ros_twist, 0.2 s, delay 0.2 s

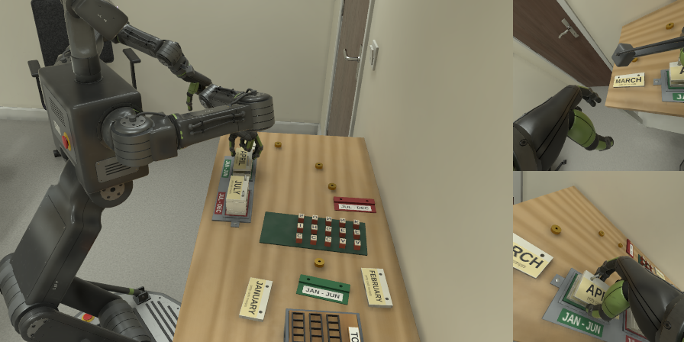R 476 -31 55, -3 -5 -100, 75 -67 1, 51, tips 14 10 124, 24 76 125, 6 77 125, -10 43 56, -22 42 51. L 449 202 145, -1 0 -100, -100 0 1, 73, tips 15 -3 124, 24 -91 125, 7 -91 125, -10 -40 66, -21 -39 60. Base. Camera -299 -1143 880, 50 67 -55, 82 -58 3

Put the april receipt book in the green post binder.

right_twist: {linear: {x: 0.001, y: 0.003, z: -0.004}, angular: {x: 0.00, y: 0.00, z: 0.00}}
right_gripper: {position: 0.037}
right_thumb: {thumb_x: 0.000, thumb_y: 0.000, thumb_z: 0.000}
right_index: {index_x: 0.000, index_y: 0.000, index_z: 0.000}
right_middle: {middle_x: 0.000, middle_y: 0.000, middle_z: 0.000}
right_ring: {ring_x: 0.000, ring_y: 0.000, ring_z: 0.000}
right_little: {little_x: 0.000, little_y: 0.000, little_z: 0.000}
left_twist: {linear: {x: -0.002, y: 0.000, z: 0.001}, angular: {x: 0.00, y: 0.00, z: 0.00}}
left_gripper: {position: 0.073}
left_thumb: {thumb_x: 0.000, thumb_y: 0.000, thumb_z: 0.000}
left_index: {index_x: 0.000, index_y: 0.000, index_z: 0.000}
left_middle: {middle_x: 0.000, middle_y: 0.000, middle_z: 0.000}
left_ring: {ring_x: 0.000, ring_y: 0.000, ring_z: 0.000}
left_little: {little_x: 0.000, little_y: 0.000, little_z: 0.000}
cmd_vel: {linear: {x: 0.000, y: 0.000}, angular: {z: 0.00}}
